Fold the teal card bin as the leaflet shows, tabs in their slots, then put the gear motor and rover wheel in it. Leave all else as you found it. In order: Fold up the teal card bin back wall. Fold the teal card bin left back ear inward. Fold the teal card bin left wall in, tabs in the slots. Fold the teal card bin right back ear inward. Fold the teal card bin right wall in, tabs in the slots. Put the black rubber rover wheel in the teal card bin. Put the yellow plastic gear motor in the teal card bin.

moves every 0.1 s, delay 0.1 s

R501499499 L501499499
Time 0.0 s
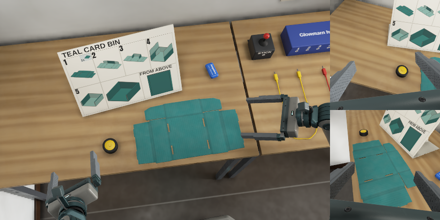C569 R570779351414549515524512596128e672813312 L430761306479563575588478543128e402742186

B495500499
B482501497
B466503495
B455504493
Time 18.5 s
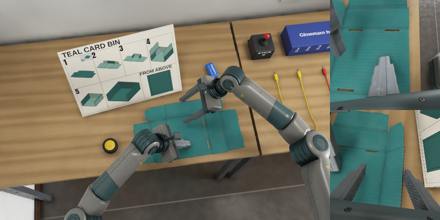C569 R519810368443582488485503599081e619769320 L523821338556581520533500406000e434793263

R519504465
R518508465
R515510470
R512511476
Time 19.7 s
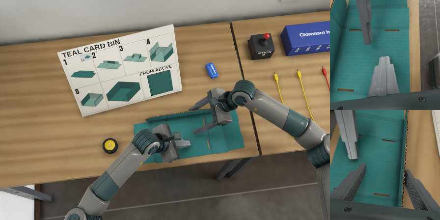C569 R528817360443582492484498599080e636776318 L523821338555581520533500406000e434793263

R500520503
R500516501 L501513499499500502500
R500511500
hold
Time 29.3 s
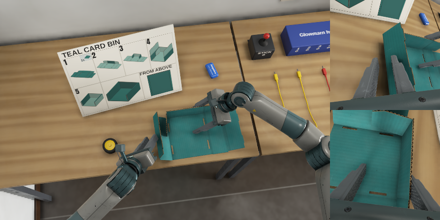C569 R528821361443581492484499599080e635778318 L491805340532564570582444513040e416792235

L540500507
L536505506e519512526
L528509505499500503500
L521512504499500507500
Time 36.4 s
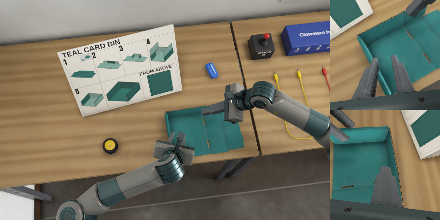C569 R540800364440579509513499599000e652768316 L514802341517579558596501471029e432778266

R529501517499510502500 L513505499499524500500
R525502524500509502500 L511509498499524500500
R520503529500509502500 L508512498499524500500
R517505531501508501500 L508514497499525500500
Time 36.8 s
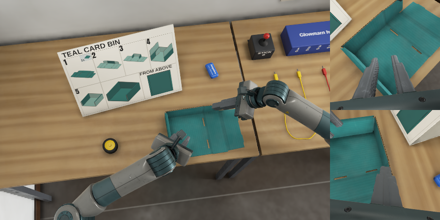C569 R548801370439578514523500597000e658769315 L518804341531580551585501448029e430779264

R514506530501507501500 L507515497499525500500
R512510525501506501500 L507514496499525500500
R509513519 L506514496500524501500
R506518512500503501500 L507514496500524501500
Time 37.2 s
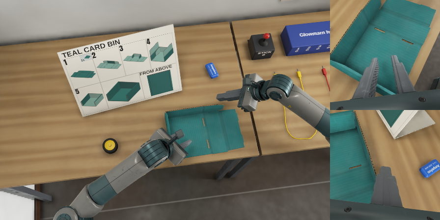C569 R553804381439577520531500595000e658771314 L520810340545581537564500423029e429781262

R503520506 L507515496500524501500
R501523502 L506515496499523501500
R501523500 L506516497499521501500
R501516499 L504518497500516500500
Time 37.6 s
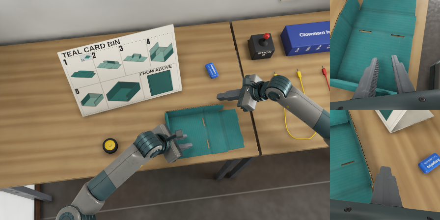C569 R554811383439577520532500595000e658774314 L522815339552582525543500410029e430783263

R500508499 L503520498500509500500
L501521498500504500500
L500521499
L500515499
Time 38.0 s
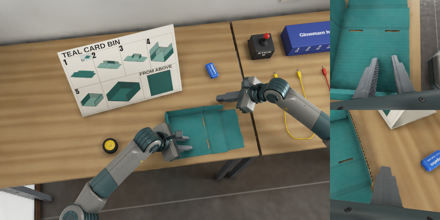C569 R554814383439577521532500595000e658776313 L523821339555582519533500406029e432786264

hold
hold
hold
hold
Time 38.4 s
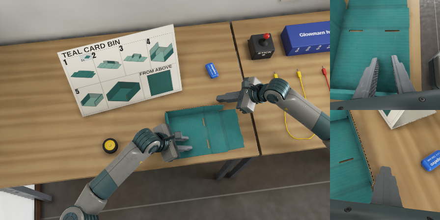C569 R554814383439577521532500595000e658777313 L523821339555581519533500406029e432787263

hold
hold
hold
R499499501
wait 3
R499503488500508500500
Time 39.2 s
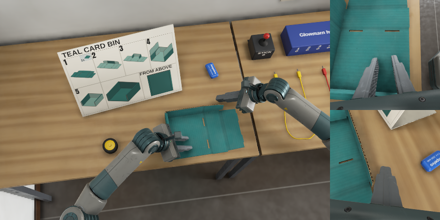C569 R554814383439577521532500595000e658776314 L523821339555581519533500406029e432787263

R498505476500515500500
R498504467501521500500
R498501468501523500500
R495500470500524500500
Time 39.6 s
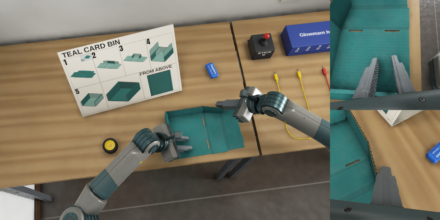C569 R553815374445576534551499586000e664777311 L523821339555581519533500406029e432787263

R493500473499524500500
R489499475499525501500
R486499478500525501500
R482499481500525500500
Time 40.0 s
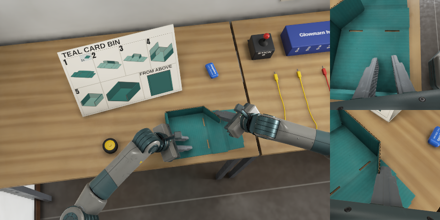C569 R550815365456576548574500568000e660779312 L523821339555581519533500406029e432787263

R478499484500524500500
R475499488500524500500
R473499492500524500500
R472500497500523500500
